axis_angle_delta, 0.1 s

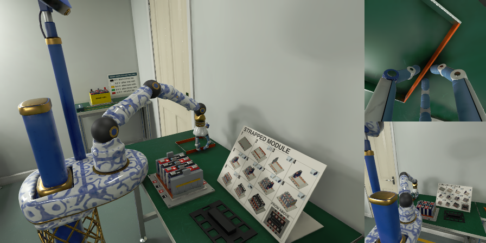R 618 166 19, 0 -1 -100, 0 -100 1, 26, tips 0 -21 146, 18 10 146, -19 11 146. Base. Camera -28 -965 665, 40 85 -34, 90 -44 -6

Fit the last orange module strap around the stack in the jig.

position: 0.0 0.0 0.0; gripper: 1.9; thumb: 0.0 0.5 0.0; index: -0.3 -0.2 0.0; middle: 0.4 -0.3 0.0
base: 0.0 0.0 0.0
